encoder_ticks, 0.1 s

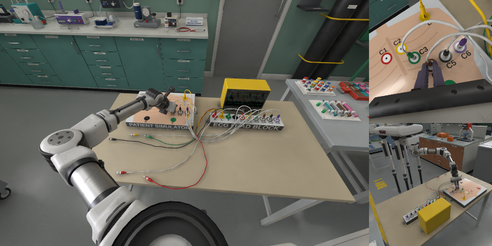R joints -45 87 101 91 -82 -43 -11, 887 -89 882, 45 -38 -81, -63 -78 2, 11. Torso joints 676. Base. Camera 248 -17 1467, 66 -15 -74, -22 -98 0
1536,3043,3198,3086,1118,1558,1923,11,676,0,0,2048

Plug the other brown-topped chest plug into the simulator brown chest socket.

1535,3045,3197,3087,1117,1557,1922,26,676,0,0,2048
